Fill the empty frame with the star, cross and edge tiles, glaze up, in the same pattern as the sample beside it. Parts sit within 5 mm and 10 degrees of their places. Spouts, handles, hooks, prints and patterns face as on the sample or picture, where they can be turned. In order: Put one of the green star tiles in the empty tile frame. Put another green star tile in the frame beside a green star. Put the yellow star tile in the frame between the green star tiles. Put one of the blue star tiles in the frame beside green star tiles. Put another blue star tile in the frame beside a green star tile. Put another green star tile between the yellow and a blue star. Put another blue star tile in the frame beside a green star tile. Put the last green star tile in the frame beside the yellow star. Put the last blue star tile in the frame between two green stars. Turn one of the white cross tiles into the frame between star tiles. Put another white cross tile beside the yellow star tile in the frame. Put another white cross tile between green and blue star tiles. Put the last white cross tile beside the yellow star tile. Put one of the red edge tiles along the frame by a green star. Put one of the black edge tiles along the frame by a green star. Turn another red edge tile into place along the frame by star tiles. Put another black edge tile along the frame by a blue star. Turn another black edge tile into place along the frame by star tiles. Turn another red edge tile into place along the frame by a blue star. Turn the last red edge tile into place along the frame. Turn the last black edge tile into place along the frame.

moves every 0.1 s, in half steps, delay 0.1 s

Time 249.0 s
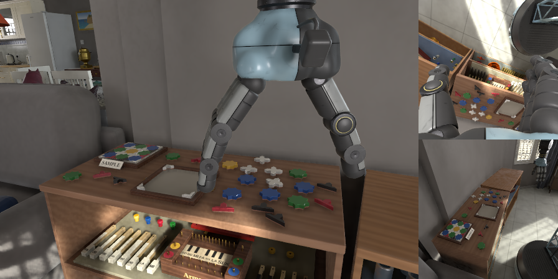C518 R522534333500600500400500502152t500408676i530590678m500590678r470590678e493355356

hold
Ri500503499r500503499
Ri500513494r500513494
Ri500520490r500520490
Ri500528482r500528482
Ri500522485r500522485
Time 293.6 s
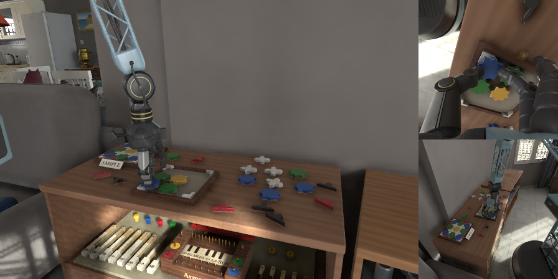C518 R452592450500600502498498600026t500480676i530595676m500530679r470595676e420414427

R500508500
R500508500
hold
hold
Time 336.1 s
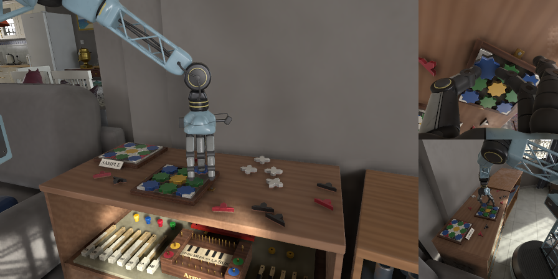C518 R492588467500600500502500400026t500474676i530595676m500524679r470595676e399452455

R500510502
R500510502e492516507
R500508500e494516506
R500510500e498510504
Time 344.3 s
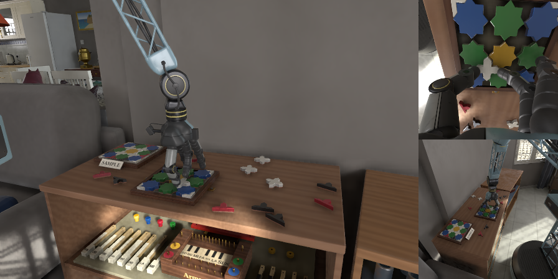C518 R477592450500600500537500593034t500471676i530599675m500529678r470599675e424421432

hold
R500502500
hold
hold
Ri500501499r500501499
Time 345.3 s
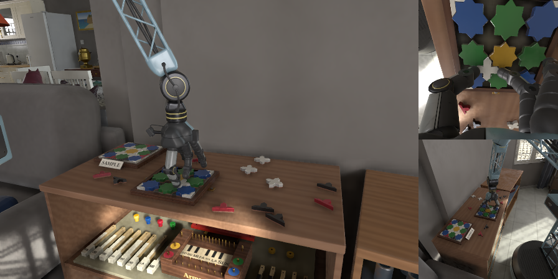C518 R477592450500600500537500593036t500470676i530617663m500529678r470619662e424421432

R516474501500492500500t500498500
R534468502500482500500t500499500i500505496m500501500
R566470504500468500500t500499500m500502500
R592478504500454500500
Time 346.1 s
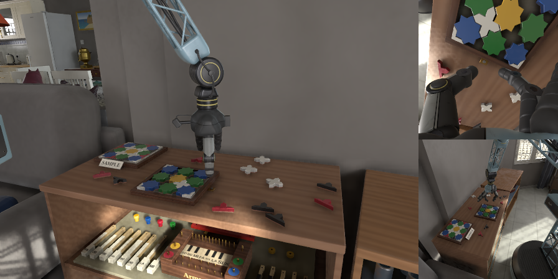C518 R506584452499600500486500599041t500467676i530625657m500531678r470624657e443424424

R635500507502432500500e590548470
R633502507502434500500e588552468
R623506506502440498500
R607508505502446498500
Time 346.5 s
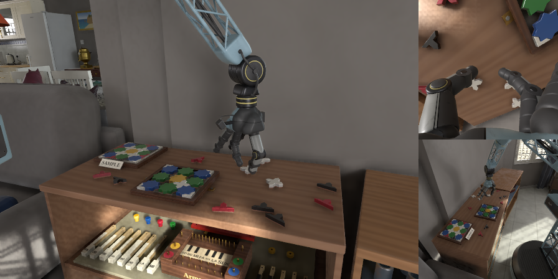C518 R533584453499600500441500581041t500467676i530625657m500531678r470624657e461435418

R578510503502460498500
R550508503502474498500
R522506503500488498500
hold
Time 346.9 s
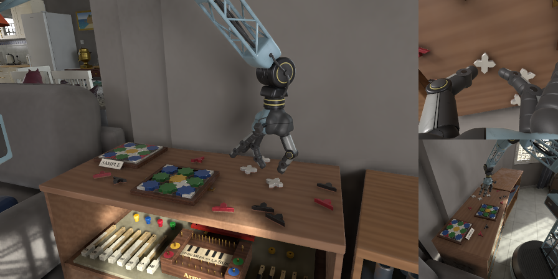C518 R548586454500600500422500563041t500467676i530625657m500531678r470624657e470442414

hold
R500498500
R500500500
R498512500500502500500
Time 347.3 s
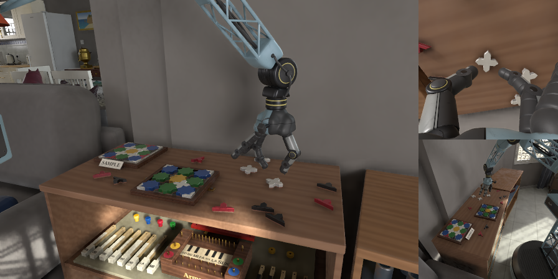C518 R549586454500600500422500563041t500467676i530625657m500531678r470624657e470442414

R496524498500506500500
R498532498
R498532498502504500500
R498526500
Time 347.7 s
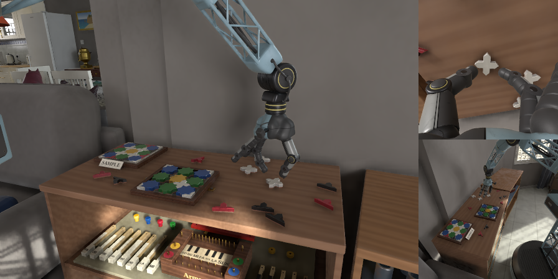C518 R548592453500600500424500565041t500467676i530625657m500531678r470624657e471446415

R500520500t500502500m500498500
R500512500t500505500m500495500
R500506498m500495500
Rt500505500m500495500
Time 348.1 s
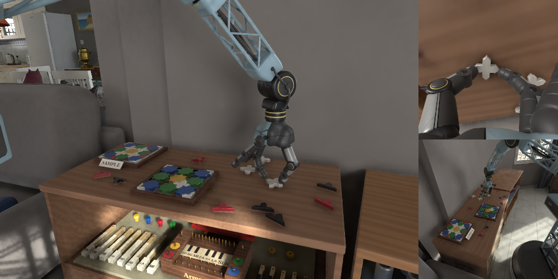C518 R548595453500600500424500566036t500469676i530625657m500529678r470624657e472447415

Rt500505500m500499500
Rt500503499i500499501m500495499
Rt500506498i500496504m500490497r500497502
R500500502t500508497i500493506m500484495r500493506
R500490500t500509497i500492507r500490508
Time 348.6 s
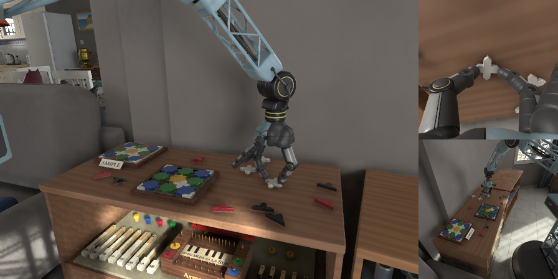C518 R548595453500600500424500566034t500471676i530623658m500528679r470621660e472447415

R498478500i500490508r500492506
R484464503500498500500i500492506r500494504e478470503
R466458506500496500500r500497502
R439464510498490500500
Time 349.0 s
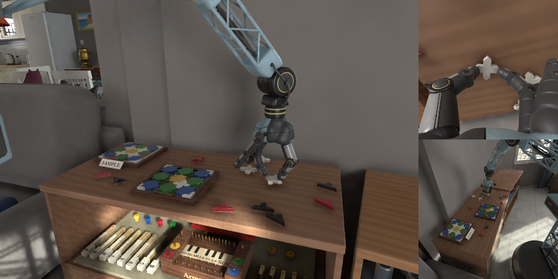C518 R546590454500600501424499565034t500471676i530612668m500528679r470607671e468442415

R415472512498488500500i500497502
R393486517500484500500
R381494520500482500500
R375500520500482500500e439454518
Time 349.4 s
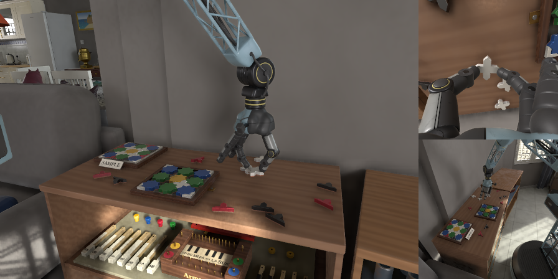C518 R528586457500600501418500557034t500471676i530608670m500528679r470605672e458430417

R375500520498482500500
R375502520498482502500
R379502520500482502500
R387508518500484502500
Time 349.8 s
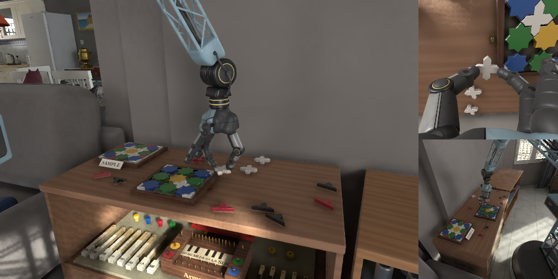C518 R502586461500600500411500546034t500471676i530608670m500528679r470605672e446422420

R401508515500486500500
R427510511498490500500e463492518
R452508507498492502500e475498514
R476504504500496502500
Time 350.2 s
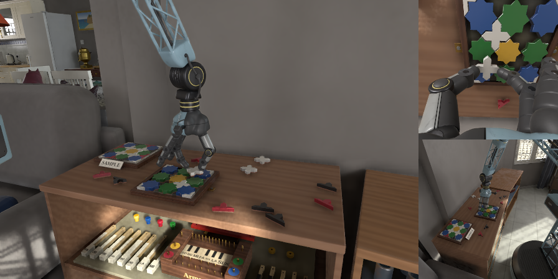C518 R484588464501600500407501538034t500471676i530608670m500528679r470605672e438420424

hold
R500498500
hold
hold
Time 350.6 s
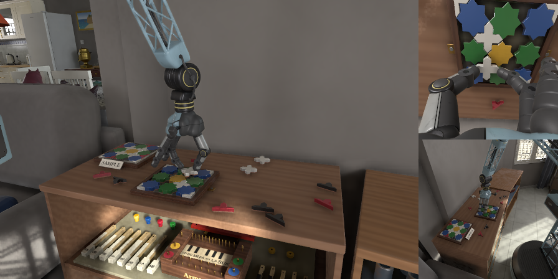C518 R482588464500600500407500537034t500471676i530608670m500528679r470605672e438420423

hold
R500502500
R500506502
R500508502
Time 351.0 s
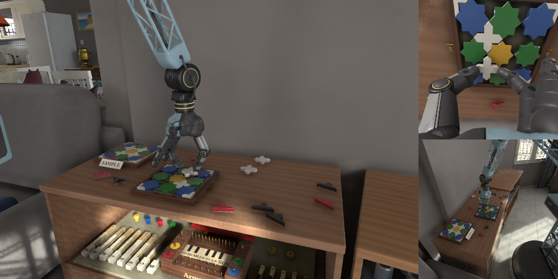C518 R482589464500600500407500537034t500471676i530608670m500528679r470605672e438420424

R500510500
R500510500
R500510500
R500508500
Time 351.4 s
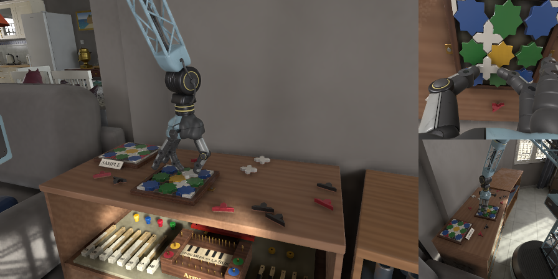C518 R482591465500600500407500537034t500471676i530608670m500528679r470605672e439422425

R500510498
R500508498
hold
hold
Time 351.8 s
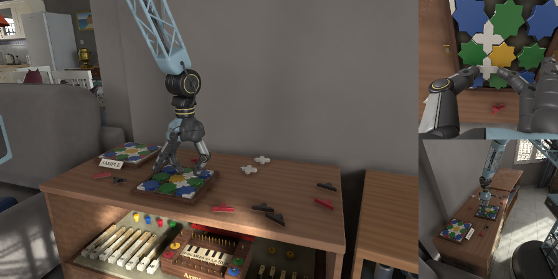C518 R482593464500600500407500537034t500471676i530608670m500528679r470605672e440423425

hold
Rt500508498i500501499m500486496r500505497
R500498500t500504498i500507494m500492497r500505496
Rt500500499i500509493m500499499r500511492
R500496500t500498500i500512491m500501500r500516487
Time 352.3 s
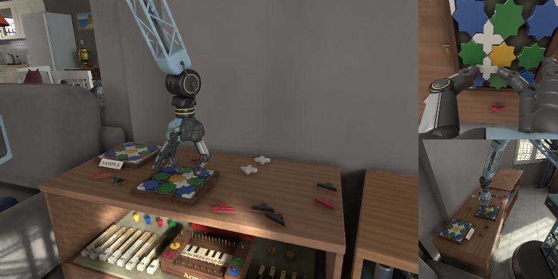C518 R482592464500600500407500537035t500470676i530614665m500528678r470613667e440423425

R500492500i500512490m500501500
R502484500r500509492
R514476503
R531470510t500499500m500501500
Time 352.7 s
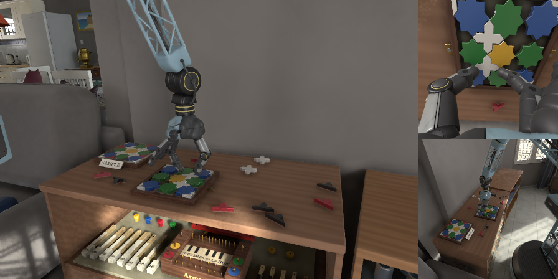C518 R483589465500600500407500537036t500469676i530624657m500529678r470624657e439421424

R557472518500498500500t500497500m500503500
R580478527500494500500
R598486532500494500500t500498500m500502500e538534503
R611492535500494500500
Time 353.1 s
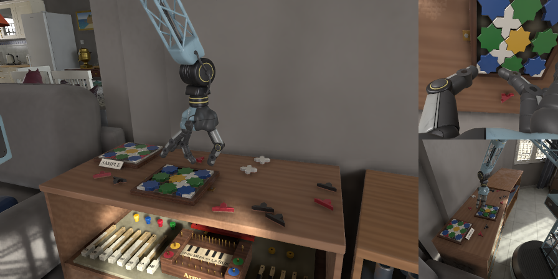C518 R498585469500600500406500534041t500467676i530624657m500531678r470624657e445424423

R613498537500494500500
R615502536500494498500
R604506533500494498500
R588508530
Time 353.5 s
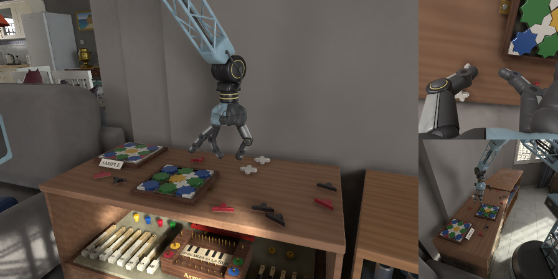C518 R521585477500600499405500530041t500467676i530624657m500531678r470624657e456436424

R568508522502496498500
R545508515
R520504507
hold
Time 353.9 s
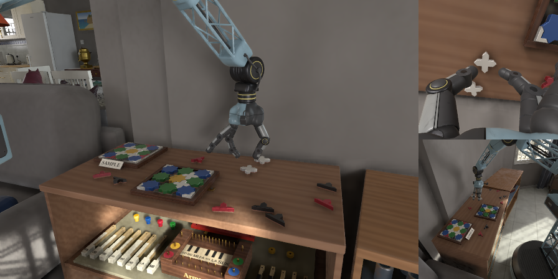C518 R531587480500600499404500528041t500467676i530624657m500531678r470624657e462444424

hold
hold
hold
R500512500500502500500
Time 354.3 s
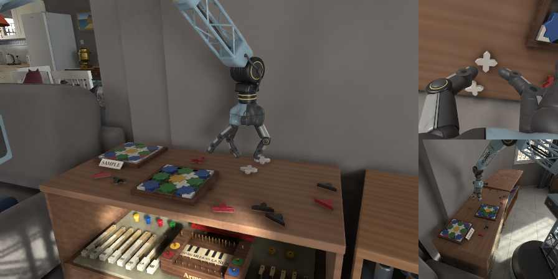C518 R531586480500600500404500528041t500467676i530624657m500531678r470624657e461444424

R502522500500504500500
R502534500500504500500
R502534500500504500500e503524510
R500528498e503520510
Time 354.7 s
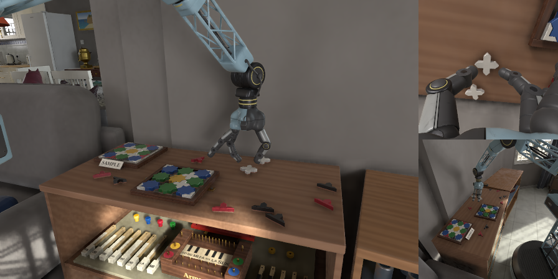C518 R532592480500600500405500531041t500467676i530624657m500531678r470624657e462448425

R500518500t500502500m500498500e502512506
R498510500t500505500m500494500e502506502
R498508500e502504500
Rt500505500m500494500e500502500
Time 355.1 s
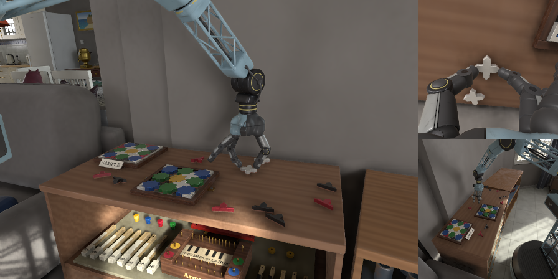C518 R532595480500600500405500531034t500470676i530624657m500528678r470624657e463450426

Rt500501500m500499500
Rt500504499i500499501m500494498r500499501
Rt500507497i500496503m500489496r500495504
R500498500t500510497i500493506m500485495r500493506
R500490500i500492506r500492506
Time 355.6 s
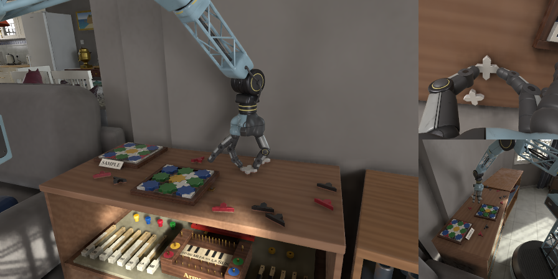C518 R532595480500600500405500531034t500470676i530622658m500527678r470622659e463450426

R498476500i500492506r500492506
R486464497i500492506r500492506
R468458494i500492505r500492505
R439464492i500492505r500492505
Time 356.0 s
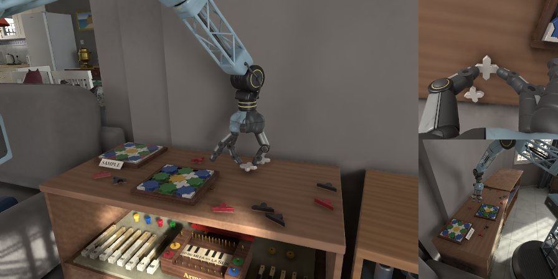C518 R530590480500600500405500531034t500470676i530613666m500527678r470613666e460444425

R417474487500502500500i500492505r500492505
R397486483i500494504r500492505e444440506
R385494482500502502500i500494504r500492504e438444508
R379500482498502502500i500493504r500492504e438450508
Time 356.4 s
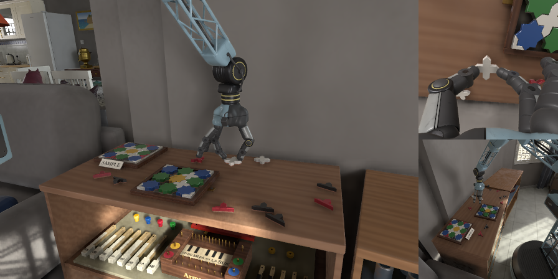C518 R512586477501600500405500532034t500470676i530604671m500527678r470603672e449431425

R378500480498504500500i500493504r500493504e440452506
R380502480i500493504e440456504
R381504482500502502500e442464506
R391508483
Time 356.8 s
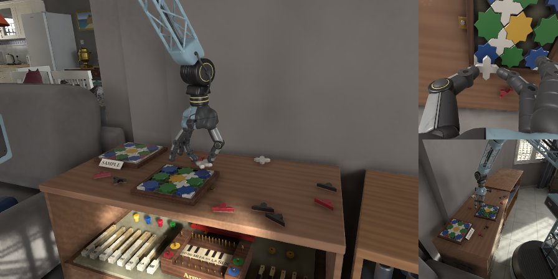C518 R487586473501600500406501534034t500470676i530597676m500527678r470596676e437422426

R405508484498502502500
R429508489
R453508493
R478504497
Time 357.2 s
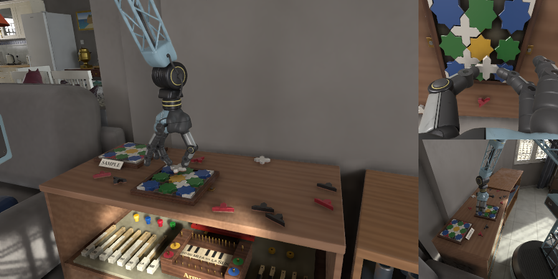C518 R468588470500600500406500535034t500470676i530595677m500527678r470595676e429418427

R494502498
hold
hold
R500502500
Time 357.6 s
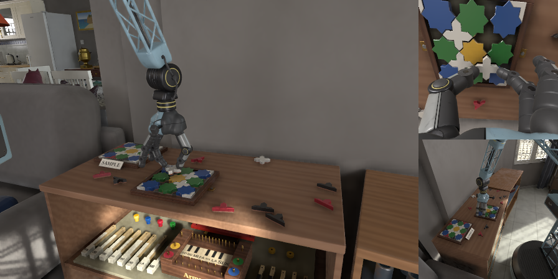C518 R467588470500600500406500535034t500470676i530595677m500527678r470595676e429418428

R498504500500502500500
R500508502500504500500
R500510502
R500510500
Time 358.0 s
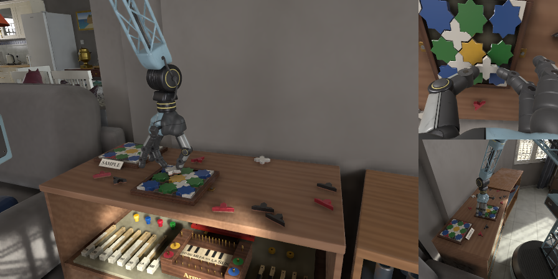C518 R467590470500600500407500536034t500470676i530595677m500527678r470595676e429420428

R500510498
R500508500
R500508500
R500506500
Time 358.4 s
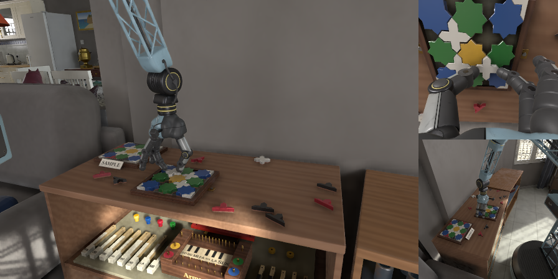C518 R467592470500600500407500537034t500470676i530595677m500527678r470595676e430421429

hold
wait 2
Rt500509498i500503498m500487496r500502498
Rt500505499i500514492m500493498r500514492
Rt500500499i500517491m500500499r500517491
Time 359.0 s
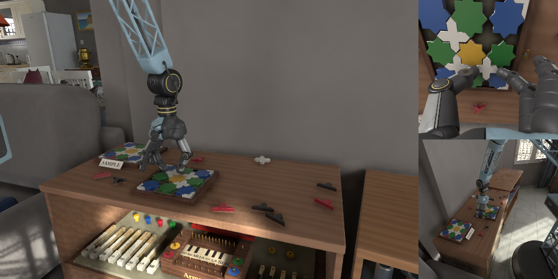C518 R467592470500600500407500537034t500470676i530596676m500527678r470595676e430421429

R500496500t500499500i500522486m500502500r500523486
R500488500t500498500i500518487r500518487
R502478500i500513490m500502500r500512490
R514464505500498500500t500499500r500507494
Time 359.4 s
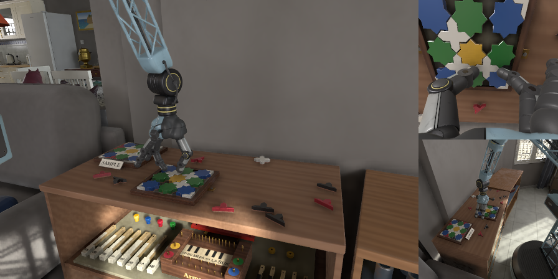C518 R467591470500600500407500536036t500469676i530620661m500529678r470620661e430420428

R533456510t500502500i500503497m500498500
R561460518500494500500t500504499i500499500m500495499r500501500
R586470528500492500500t500502500i500500499m500499500r500499500e532510492
R607482535500490500500t500503499i500501500m500497499e544528499
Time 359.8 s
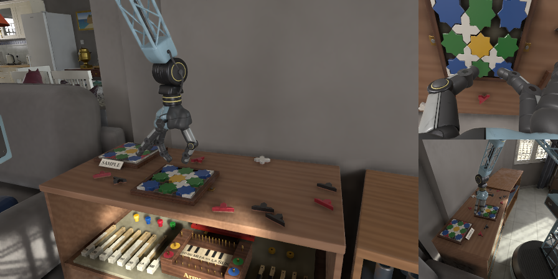C518 R476583473500600500406500533033t500471676i530623658m500527678r470625657e433418425

R617490538500490500500t500500501i500502499m500501500r500502498e554542502
R623496538500488500500t500499500r500503497e562550502
R623498540502488498500t500499500r500503497e564558504
R623500540502488498500r500505496e564562504
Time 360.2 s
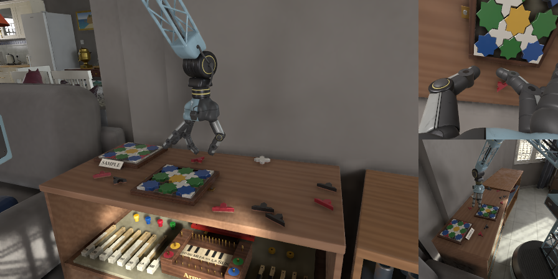C518 R501581481499600499403500526032t500471676i530625656m500527678r470621660e445429426

R623500540502488498500r500503497e564570504
R625502540502488498500e564580504
R621506538502490498500r500504496
R611508535502490500500r500503497
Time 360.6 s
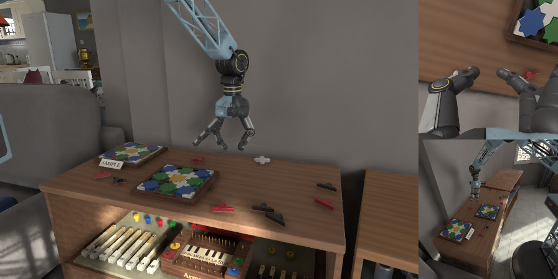C518 R526581489500600500402500517033t500471676i530625657m500527678r470620661e459445427

R598508532502490498500r500503497
R574510523r500503497
R545508517502496498500r500503497
R521504509r500503497
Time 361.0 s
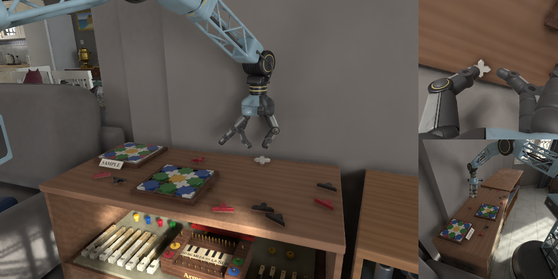C518 R544583494500600500401500512033t500471676i530625657m500527678r470618663e468462426

R506502504r500503497
Rr500503497
hold
R500498500r500505496
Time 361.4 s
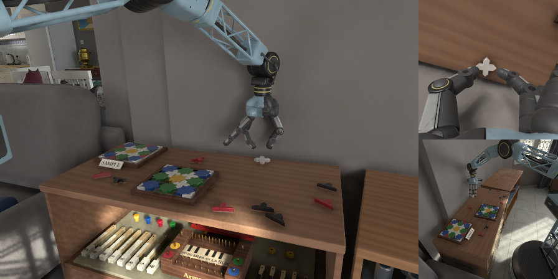C518 R546583495500600500401500511033t500471676i530625657m500527678r470616665e468463426

Rr500506495
hold
Rr500505496
R500498502r500505496
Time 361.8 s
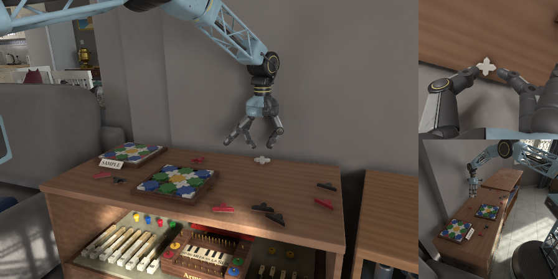C518 R546583495500600500401500511033t500471676i530625657m500527678r470619662e468462426

Rr500505496
Rr500503497
hold
R500502504506500500500r500502498
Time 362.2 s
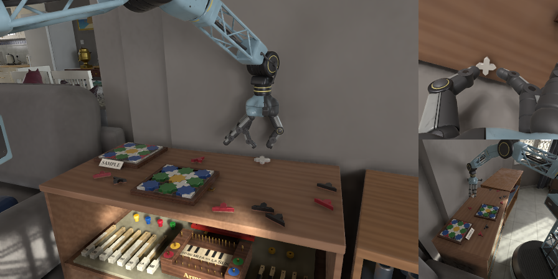C518 R546583495500600500401500511033t500471676i530625657m500527678r470623658e468462426

R503508514518500499500
R505514522530500496500
R508522528540500495500
R506528530542500495500
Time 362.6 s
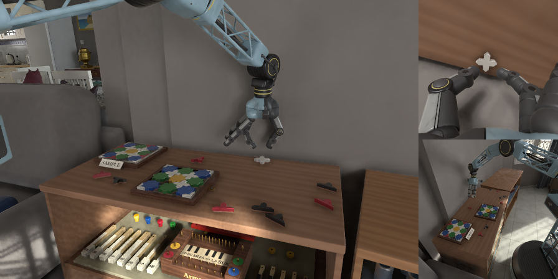C518 R547586500502598519401500511033t500471676i530625657m500527678r470625657e472458421

R508536526536500496500
R505540518526500498500
R503542508514500499500
R502532504
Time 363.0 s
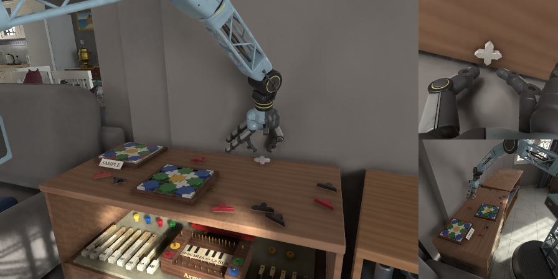C518 R548593505504593535401500512033t500471676i530625657m500527678r470625657e479461414

R498522502
R498512498502498500500
R499504490
R499500482e502488494
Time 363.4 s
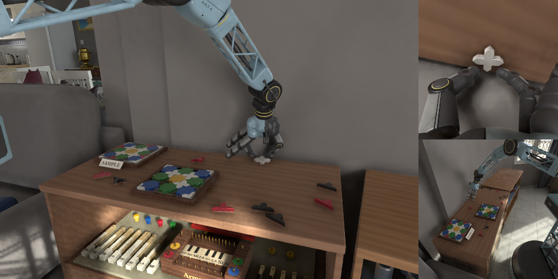C518 R548597504504593537401500511033t500471676i530625657m500527678r470625657e480463413

R496498474
R496498466
R497500460
R495500460
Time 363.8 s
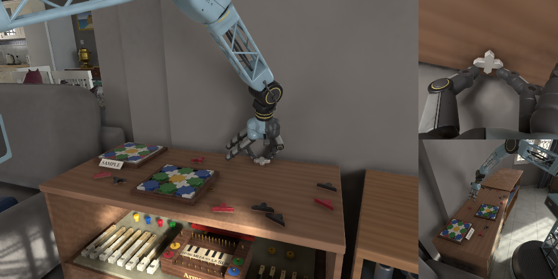C518 R548597499504593537401500511033t500471676i530625657m500527678r470625657e481458410

R493500462
R496500468
R499500478
R499500488
